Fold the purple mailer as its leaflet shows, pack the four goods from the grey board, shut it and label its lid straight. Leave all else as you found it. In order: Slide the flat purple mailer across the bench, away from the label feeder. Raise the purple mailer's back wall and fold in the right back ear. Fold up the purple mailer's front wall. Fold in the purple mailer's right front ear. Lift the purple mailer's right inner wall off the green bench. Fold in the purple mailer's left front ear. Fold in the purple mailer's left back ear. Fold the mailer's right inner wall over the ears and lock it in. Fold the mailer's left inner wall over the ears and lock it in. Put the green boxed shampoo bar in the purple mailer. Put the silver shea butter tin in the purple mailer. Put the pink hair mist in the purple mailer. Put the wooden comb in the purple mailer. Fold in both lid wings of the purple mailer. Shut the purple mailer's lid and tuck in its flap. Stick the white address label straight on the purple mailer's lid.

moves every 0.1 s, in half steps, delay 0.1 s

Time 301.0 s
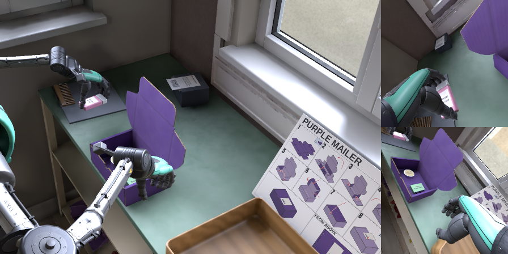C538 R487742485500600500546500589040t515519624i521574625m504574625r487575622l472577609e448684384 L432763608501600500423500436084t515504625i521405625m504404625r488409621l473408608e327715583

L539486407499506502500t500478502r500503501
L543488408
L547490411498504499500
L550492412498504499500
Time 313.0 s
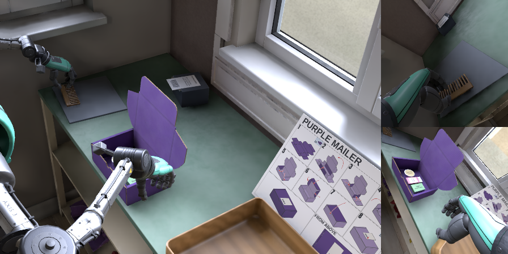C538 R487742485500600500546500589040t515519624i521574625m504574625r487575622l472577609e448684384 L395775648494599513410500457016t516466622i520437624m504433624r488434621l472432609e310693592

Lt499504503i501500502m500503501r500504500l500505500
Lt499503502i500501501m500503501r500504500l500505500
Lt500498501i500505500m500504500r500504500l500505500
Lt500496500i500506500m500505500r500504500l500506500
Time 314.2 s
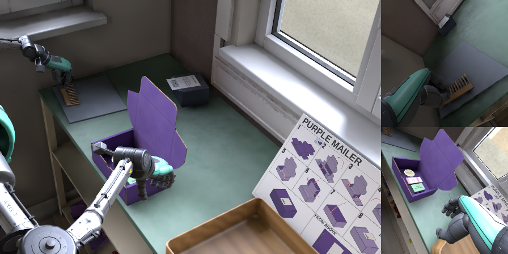C538 R487742485500600500546500589040t515519624i521574625m504574625r487575622l472577609e448684384 L396775649496599512410501457000t515461625i521448626m504447625r488447622l472446609e311694591

L529532501484494490500t500517500i500482500m500484500r500483500l500481500
L518520501489496493500t500518500i500480500m500482500r500483500l499482500
L504504501t500518500i500481500m500483500r500482500l501486500
Lt500518500i500482499m500481500r500481500l500482499
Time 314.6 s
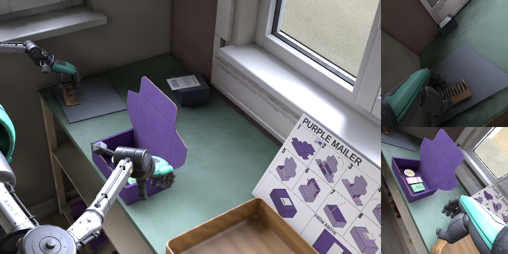C538 R487742485500600500546500589040t515519624i521574625m504574625r487575622l472577609e448684384 L400780648500600503411502455037t515479625i521427626m504427625r488428622l472425610e315700590

Li500488499r500486500l501487499
hold
Ll500498500
hold
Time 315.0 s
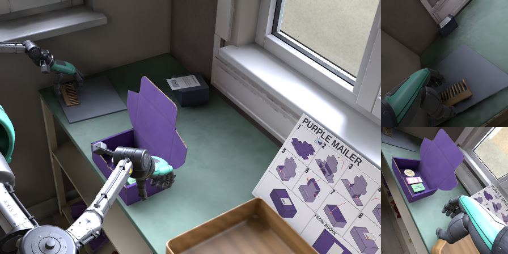C538 R487742485500600500546500589040t515519624i521574625m504574625r487575622l472577609e448684384 L400780648500600504411502455067t515494625i521412625m504412625r488411622l473410609e315700590

hold
hold
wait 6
L500508500
L499526502
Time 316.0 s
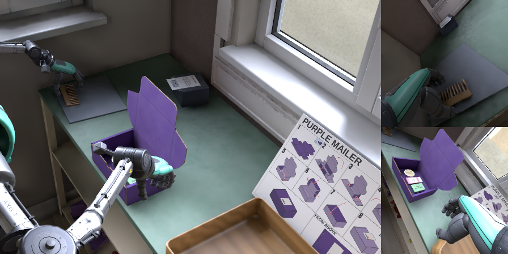C538 R487742485500600500546500589040t515519624i521574625m504574625r487575622l472577609e448684384 L400780648500600504411502455067t515494625i521412625m504412625r488411622l473410609e315700590

L499530502
L502518501
hold
hold
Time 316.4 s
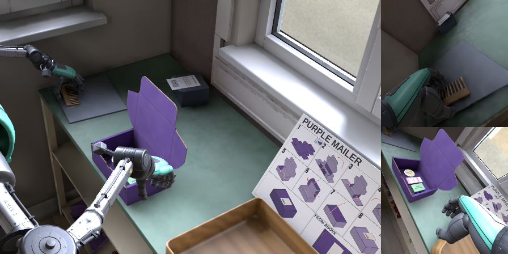C538 R487742485500600500546500589040t515519624i521574625m504574625r487575622l472577609e448684384 L400785649500600503411502454067t515494625i521412625m504412625r488411622l473410609e317702590

hold
L500500500
L500504500
L500506500
L500508500
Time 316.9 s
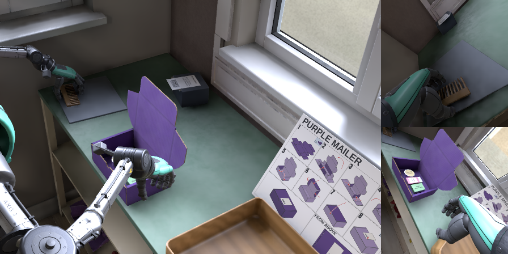C538 R487742485500600500546500589040t515519624i521574625m504574625r487575622l472577609e448684384 L400785648500600504411502455067t515494625i521412625m504412625r488411622l473410609e317703589

L499508502
L498510501
L498512499
L500500500t499500499
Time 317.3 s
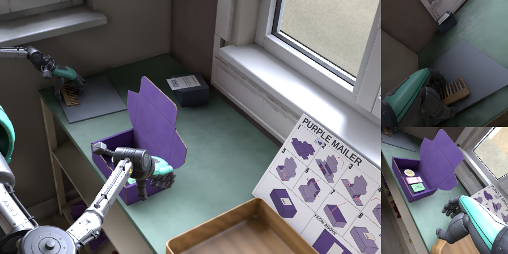C538 R487742485500600500546500589040t515519624i521574625m504574625r487575622l472577609e448684384 L400786649500600504411502454068t515495625i521412625m504412625r488411622l473410609e318704589

L498500499
hold
hold
Lt500500501
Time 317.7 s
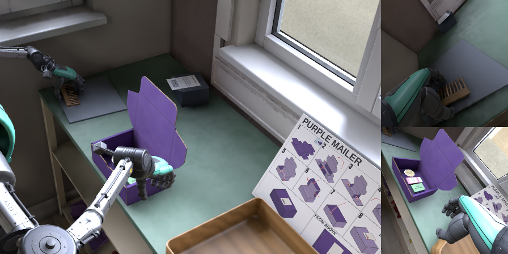C538 R487742485500600500546500589040t515519624i521574625m504574625r487575622l472577609e448684384 L400786649500600503411502455068t515495624i521412625m504412625r488411622l473410609e318703589

hold
L500500500t500494500i500505500m500504500r500504500l500503500
L500502500t500496500i500506500m500505500r500505500l500504500
Li500506500m500505500r500505500l500503500
L500502500t500495500i500505500m500505500r500505500l499499499
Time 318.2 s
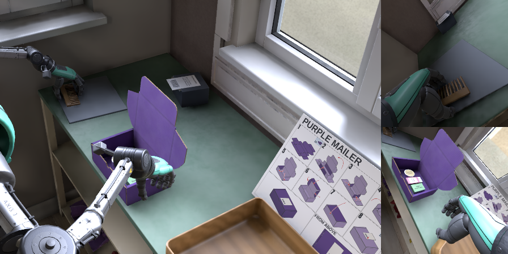C538 R487742485500600500546500589040t515519624i521574625m504574625r487575622l472577609e448684384 L400786649500600504411502455064t515494624i521416625m504415625r488414622l473415610e318703589

Li500505500m500505500r500505500l499497498
Lt500495500i500505500m500505500r500505500l499496498
Lt500494500i500505500m500505500r500505500l499492498
Li500505500m500505500r500505500
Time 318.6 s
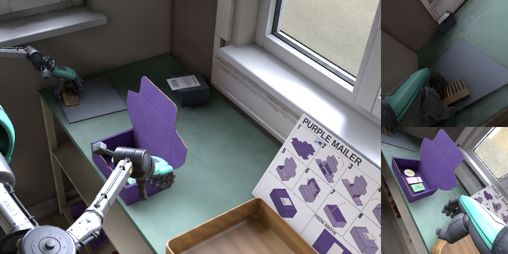C538 R487742485500600500546500589040t515519624i521574625m504574625r487575622l472577609e448684384 L400786649500600503411502455057t515494624i521422625m504421625r488420622l474418611e318703589

Li500505500m500505500r500505500
Lt500494500i500505500m500505500r500505500
Li500505500m500505500r500505500
Lt500498500i500505500m500506500r500505500
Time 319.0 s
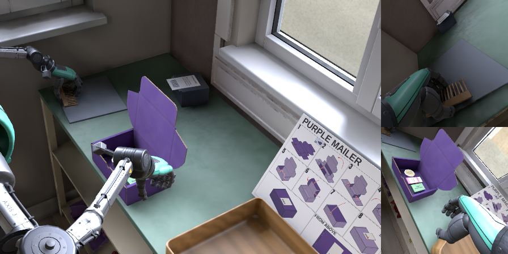C538 R487742485500600500546500589040t515519624i521574625m504574625r487575622l472577609e448684384 L399786649500600503411501455051t515493624i521428625m504427626r488426622l472410609e318703589

L502498501t501494500i500501500m500501499r500505500
L501492498t501487500i500502499m500501499
L501484496t501482499i500504499m500501499
L501482496t500485499i499506498m500503499r500502499
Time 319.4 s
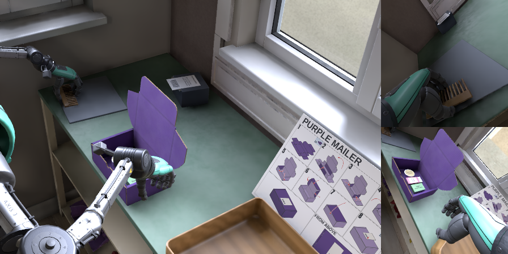C538 R487742485500600500546500589040t515519624i521574625m504574625r487575622l472577609e448684384 L400785648500600504411502455048t515492624i521429626m504428625r488431622l472410609e318703589

Li499508499m500505499r500504499
L500496500t500492499i500507499m500507499r500502500
Lt499503501i501497502m500500501r500500501
Lt499499501i500500501m500503501r500504500l500504500
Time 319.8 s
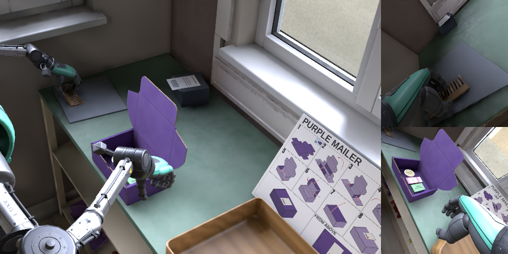C538 R487742485500600500546500589040t515519624i521574625m504574625r487575622l472577609e448684384 L400783648500600504411502455025t516476623i521438624m504434624r488434621l472410609e316702590

Lt500498501i500502501m500503501r500505500
Li500505500m500505500r500506500l500504500
Lt500495500i500505500m500505500r500505500l500505500
Lt500495500i500505500m500505500r500505500l500505500
